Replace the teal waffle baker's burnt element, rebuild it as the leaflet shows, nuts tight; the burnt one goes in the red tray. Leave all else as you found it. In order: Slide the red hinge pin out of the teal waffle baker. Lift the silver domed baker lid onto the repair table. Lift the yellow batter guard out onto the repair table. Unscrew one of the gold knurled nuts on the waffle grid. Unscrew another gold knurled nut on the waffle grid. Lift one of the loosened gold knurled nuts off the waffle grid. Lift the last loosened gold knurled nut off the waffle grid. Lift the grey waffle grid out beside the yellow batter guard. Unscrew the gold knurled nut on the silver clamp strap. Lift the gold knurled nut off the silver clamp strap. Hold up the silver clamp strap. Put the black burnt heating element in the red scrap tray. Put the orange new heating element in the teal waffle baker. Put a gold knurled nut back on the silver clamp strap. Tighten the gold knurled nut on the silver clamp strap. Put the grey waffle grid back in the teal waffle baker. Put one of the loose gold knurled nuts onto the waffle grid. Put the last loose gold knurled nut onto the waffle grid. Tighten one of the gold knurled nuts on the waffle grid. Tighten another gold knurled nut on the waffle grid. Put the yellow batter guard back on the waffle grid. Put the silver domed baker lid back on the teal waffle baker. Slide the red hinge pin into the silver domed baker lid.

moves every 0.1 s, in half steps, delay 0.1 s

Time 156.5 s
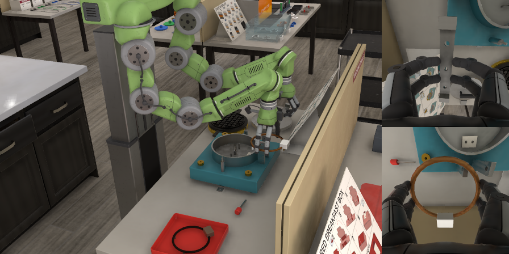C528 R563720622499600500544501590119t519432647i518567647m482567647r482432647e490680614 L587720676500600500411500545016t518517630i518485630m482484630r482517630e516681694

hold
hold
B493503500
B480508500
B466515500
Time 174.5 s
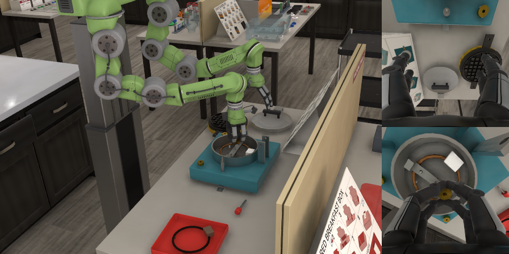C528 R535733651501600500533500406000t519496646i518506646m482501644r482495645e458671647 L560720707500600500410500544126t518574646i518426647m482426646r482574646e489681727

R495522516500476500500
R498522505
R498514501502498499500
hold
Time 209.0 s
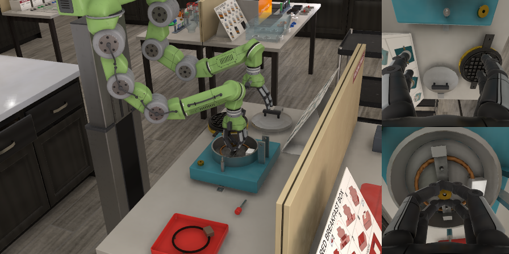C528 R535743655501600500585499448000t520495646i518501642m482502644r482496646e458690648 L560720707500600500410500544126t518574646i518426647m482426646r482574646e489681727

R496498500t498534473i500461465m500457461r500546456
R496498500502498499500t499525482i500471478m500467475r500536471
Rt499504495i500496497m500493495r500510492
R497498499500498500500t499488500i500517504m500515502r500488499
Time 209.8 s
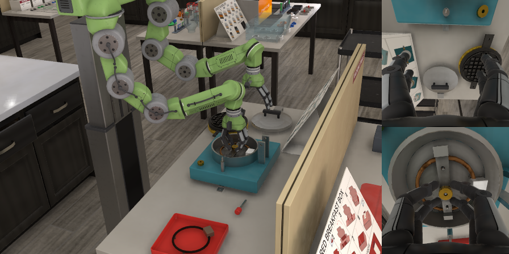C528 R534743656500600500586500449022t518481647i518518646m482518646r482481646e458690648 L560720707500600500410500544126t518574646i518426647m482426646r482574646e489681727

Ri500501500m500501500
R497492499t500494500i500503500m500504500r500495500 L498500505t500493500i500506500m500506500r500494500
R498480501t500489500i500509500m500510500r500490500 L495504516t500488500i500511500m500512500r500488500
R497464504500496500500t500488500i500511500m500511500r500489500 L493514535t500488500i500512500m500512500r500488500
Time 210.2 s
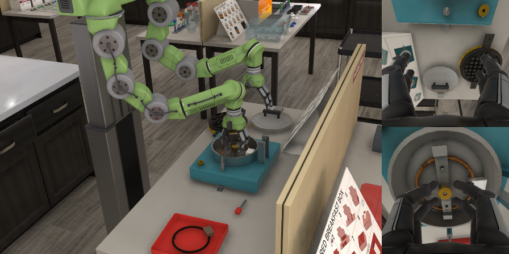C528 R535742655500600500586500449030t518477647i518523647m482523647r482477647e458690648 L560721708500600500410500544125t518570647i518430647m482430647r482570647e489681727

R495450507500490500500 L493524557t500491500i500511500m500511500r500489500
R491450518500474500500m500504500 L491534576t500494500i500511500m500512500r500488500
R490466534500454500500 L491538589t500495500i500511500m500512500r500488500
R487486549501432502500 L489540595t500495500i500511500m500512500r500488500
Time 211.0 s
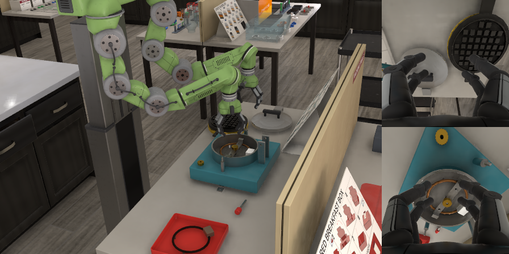C528 R531732672500600500597500525050t518467647i518533647m482533647r482468647e457685652 L557736741500600499410500544077t518550647i518457647m482459647r482541647e482687734

R480502572500396500500 L479544591t500491500i500505500m500505500r500495500
R480502572500396500500 L473546589t500491500i500505500m500504500r500496500
R479504571501396502500 L470546589i500501500m500501500r500499500
R481510570503396501500 L470544584i500509499m500507499r500493499
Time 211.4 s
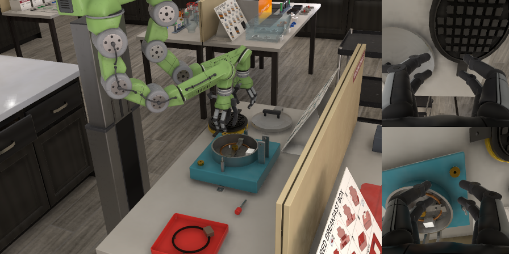C528 R527733687500600500553501585050t518467647i518533647m482533647r482468647e457683658 L553746760500600499410500544058t518539647i518465647m482465647r482535647e480690737

R480518572502396499500 L471542577t500498500i500502500m500501500r500499500
R480524572502396499500 L477534561t500498500i500502500m500502500r500498500
R480530572500396500500 L484522539t500493499i500505499m500506499r500494499
R481538570500396500500 L490510521t500497500i500498500m500499500r500501500
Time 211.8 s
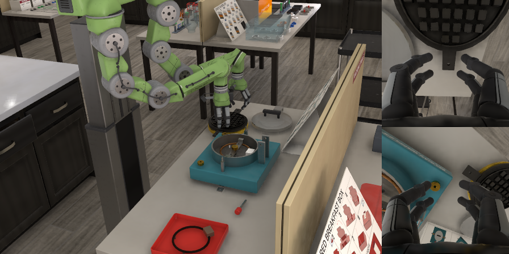C528 R524738702499600500480500598050t518467647i518533647m482533647r482468647e457682663 L548754775500600499410500544051t518535647i518469647m482468647r482532647e480692739

R481548570502398499500
R482552563502410499500
R485556550502428499500 L497498499
R490550534502450499500
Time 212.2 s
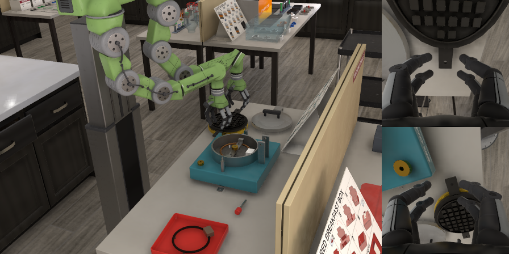C528 R520748717499600498422500562050t518467647i518533647m482533647r482468647e459681670 L547755777500600500410500544049t518533647i518467647m482468646r482532646e480692740

R492536520502468499500
R496518509504484498500
R496506502502494499500
hold
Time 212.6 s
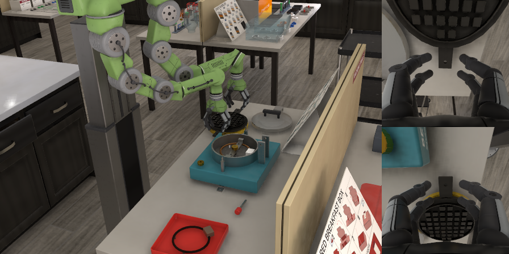C528 R519755721499600499410500544050t518467647i518533647m482533647r482468647e460681673 L547755777500600500410500544050t518533647i518467647m482467646r482533646e480692740

hold
hold
R498506501502500499500 L497508499
R496516502 L497518499
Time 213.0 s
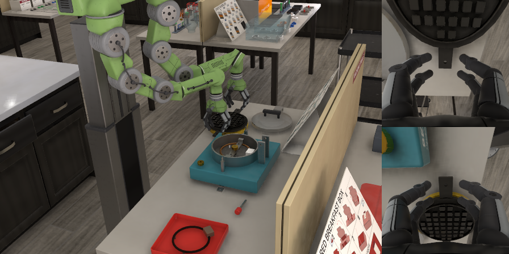C528 R519755721499600499410500544050t518467647i518533647m482533647r482468647e460681673 L547755777500600500410500544050t518533647i518467647m482467646r482533646e480692740

R496526500502500499500 L497526499
R496532500 L499528498
R496528497 L497526499
R497520499 L497520499
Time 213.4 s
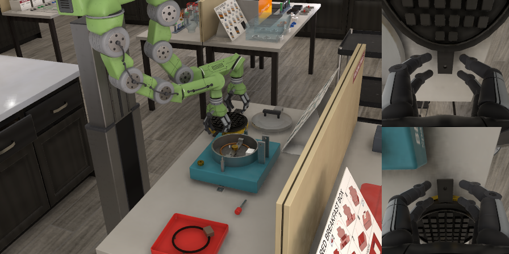C528 R519761721500600500410500544050t518467647i518533647m482533647r482468647e460682674 L547761777500600500410500544050t518533647i518467647m482467646r482533646e480693740

R497510499 L497512499
hold
hold
hold
hold
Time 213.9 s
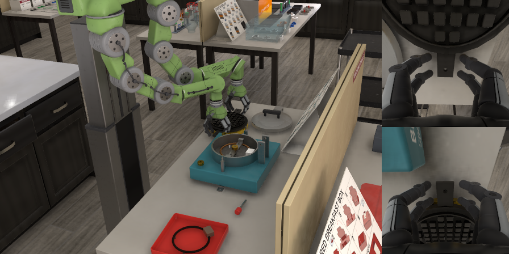C528 R519763721500600500410500544050t518467647i518533647m482533647r482468647e460683674 L547763777500600500410500544050t518533647i518467647m482467646r482533646e480693740

Rt500503500i500497500m500497500r500504500 Lt500497500i500503500m500503500r500497500
R497498499499502498500t500509500i500491500m500492500r500509500 L496498497500502500500t500491500i500509500m500508500r500492500
Rt500513500i500488500m500488500r500513500 Lt500488500i500512500m500512500r500488500
Rt500512500i500487500m500488500r500511500 Lt500488500i500512500m500512500r500488500
Rt500504499i500494499m500494499r500507499 Lt500497499i500505499m500504499r500496499
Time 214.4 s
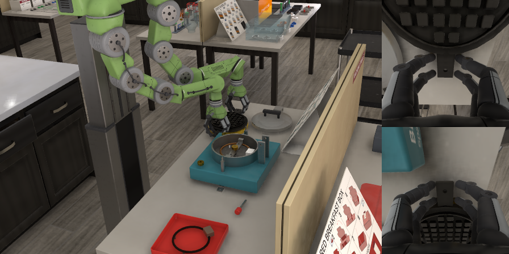C528 R519763721500600500411500545035t518475647i518526647m482526647r482475647e460683674 L547763777500600500411500545035t518525647i518474647m482474646r482526647e480693740

R496500497t500507497i500489496m500490496r500512495 Lt500494497i500509497m500509497r500492497
Rt500512495i500483493m500483493r500519492 Lt500489495i500516494m500515494r500485494
R497498499i500483493 L498494501t500487495i500517493m500517494r500483494
R497486499 L498484501t500488496
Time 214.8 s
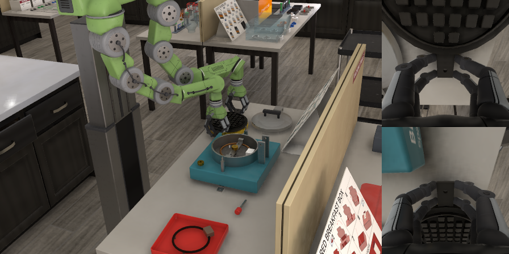C528 R519763721501600500411501545027t518479646i518522646m482522646r482479646e460683674 L547763777500600500411500545028t518522646i518478646m482478646r482522646e480693740

R498472496 L499470498i500516494
R502450490 L503450492
R504434482e499484489 L505432484e504480498
R510430470 L513426471
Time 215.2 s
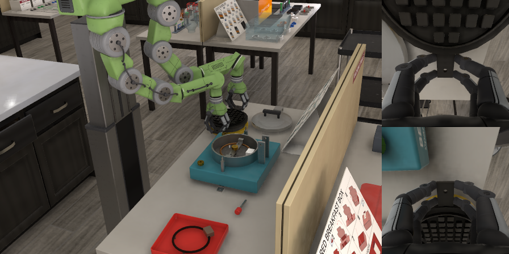C528 R520756720501600500411501545027t518479646i518522646m482522646r482479646e459683673 L548757776500600500411500545027t518521646i518479646m482479646r482521646e479693739

R515434459 L518430460
R520440450 L520438450
R519444444 L521442445
R519448439 L519448439
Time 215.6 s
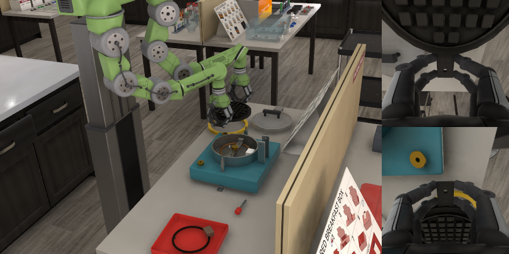C528 R523743711501600500411501545027t518479646i518522646m482522646r482479646e458680668 L551744767500600500411500545027t518521646i518479646m482479646r482521646e480689738

R515452436 L517450436
R513456433 L516452434
R513456433 L515452432
R512460429 L512458429
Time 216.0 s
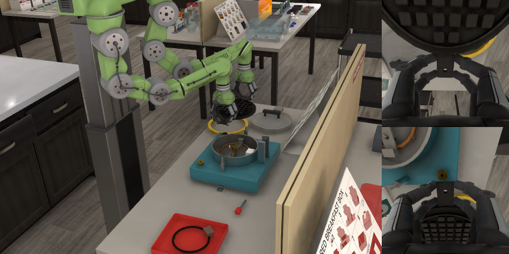C528 R527734698501600500411501545027t518479646i518522646m482522646r482479646e458678663 L555734754500600500411500545027t518521646i518479646m482479646r482521646e481687736

R508466427 L511464428
R504476424 L507474425
R504484422 L504480422
R498490420 L500488420
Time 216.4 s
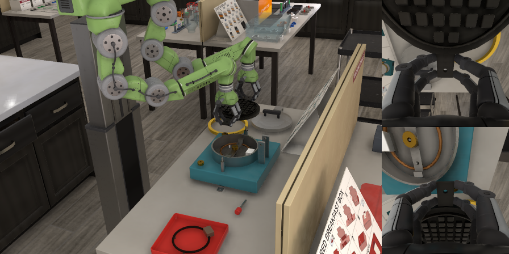C528 R530728682501600500411500545027t518479646i518522646m482522646r482479646e457676657 L558729739500600500411499545027t518521646i518479646m482479646r482521646e483685734

R496494420 L496492420
R491498419 L491494419
R487496419 L489494420
R483496421 L485496420
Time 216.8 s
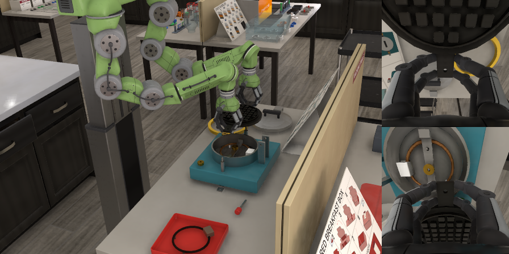C528 R529728668501600500411500545027t518479646i518522646m482522646r482479646e454677651 L557728724500600501411499545027t518521646i518478646m482479646r482521646e483685731

R480498420 L480496420
R479498421 L479496421e500498487
R477500422498498501500 L477498422e502498486
R473502424 L473502424498498501500e502502486
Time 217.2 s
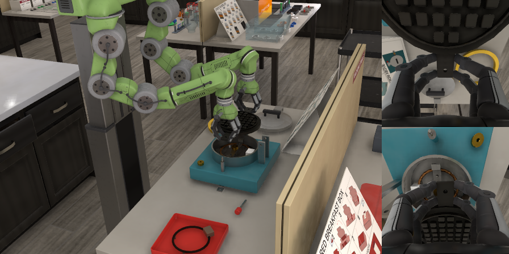C528 R525728649501600500410500545027t518479646i518522646m482522646r482479646e449677646 L554728705500600501411500545027t518521646i518479646m482479646r482521646e483686728

R471506425 L473506424e499506485
R477512427e483496484 L477512427
R484516432 L486514431
R492514448 L492512448
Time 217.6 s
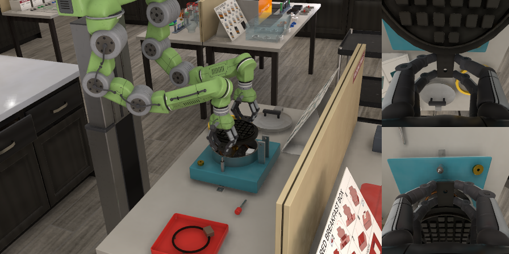C528 R521730634500600500410500544027t518479646i518522646m482522646r482479646e445677643 L549730690499600501410499544027t518521646i518479646m482478646r482521646e483687725

R496508466 L496508466499500498500
R497502486 L499502485
hold
R496496502
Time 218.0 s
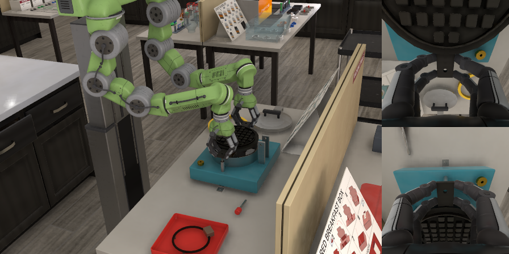C528 R521733627500600500410500544027t518479646i518522646m482521646r482479646e445678641 L549733683500600501410499544027t518521646i518479646m482478646r482521646e485688723

hold
hold
R498500501 L498500501
R498504501 L498504501
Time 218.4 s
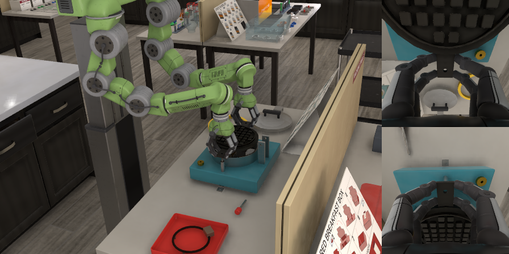C528 R521732627500600500410500544027t518479646i518522646m482521646r482479646e445678641 L548732684500600500410500544027t518521646i518479646m482478646r482521646e485688723

R498508501 L499508503
R496512502 L499510503
R496516502 L498514501
R496518502 L496518502
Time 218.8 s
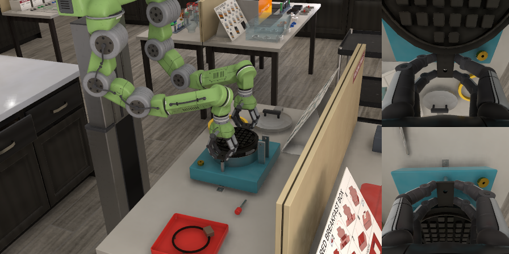C528 R521735627500600500410500544027t518479646i518522646m482521646r482479646e445679641 L549735684500600500410500544027t518521646i518479646m482478646r482521646e484689723

R498516501 L498516501
R497514499 L498514501
hold
R496500502
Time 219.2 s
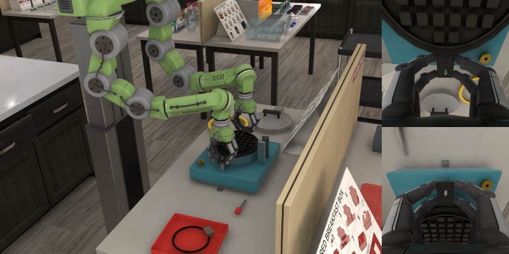C528 R521739627500600500410500544027t518479646i518522646m482521646r482479646e444680641 L549739684500600500410499544027t518521646i518479646m482478646r482521646e484690723

L498496501
hold
R497498499t500509497i500488496m500488496r500513495 L498498501t500492497i500512496m500512496r500488496
Rt500503499i500496499m500496499r500505499 L498496501t500497499i500504499m500504499r500496499
R497496499t500499500i500501500m500501500r500499500 L498494501t500501500i500499500m500499500r500501500
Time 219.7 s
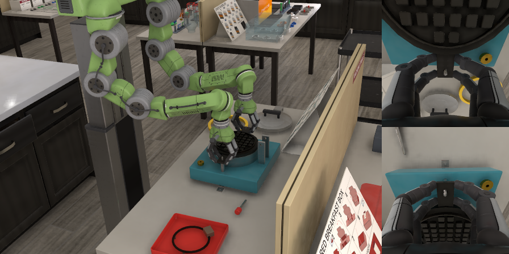C528 R521739627500600500410500544027t518479646i518522646m482522646r482479646e444680641 L549740684500600500410500544027t518522646i518479646m482478646r482521646e484691723

Rt500498500i500501500m500501500r500499500 Lt500501500i500499500m500499500r500501500
R498496501t500498500i500501500m500501500r500498500 L498494501t500502500i500498500m500498500r500502500
R498486501t500498500i500502500m500502500r500498500 L496488500t500502500i500498500m500498500r500502500
R496474502500498500500t500495500i500505500m500505500r500495500 L496478500t500504500i500496500m500496500r500504500
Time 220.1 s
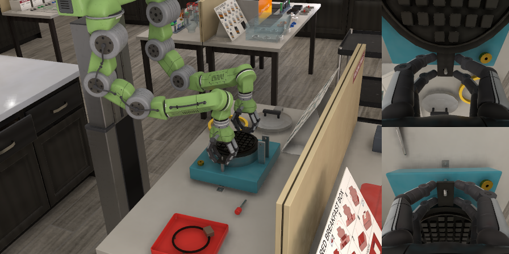C528 R521739627500600500410500544032t518477646i518524646m482524646r482476647e444680641 L549739684500600500410500544032t518524646i518476646m482476646r482524646e484690723

R493468504500490500500m500505500r500495500 L489468505500498500500
R487468506500476500500t500496500i500503500 L479464511500496500500t500503500i500497500m500497500r500503500
R477474512500450500500 L458470519501492502500i500498500r500502500
R466482517500428500500 L439482526501488502500i500498500
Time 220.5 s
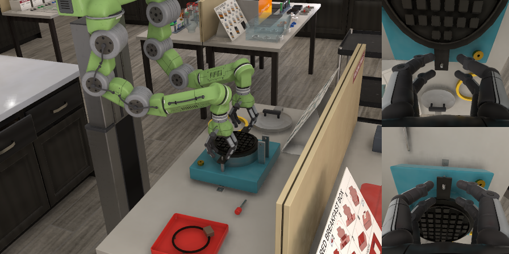C528 R520733628501600500407501536040t518472646i518528646m482528646r482472647e443678641 L547733685500600500410500543039t518528646i518473646m482473646r482527646e483689724

R459488521500410500500 L430502530500484500500m500499500
R455490522501402502500 L431520532500484500500
R455494522501398502500 L440538528501486502500
R457502521500396500500 L453548521501490502500
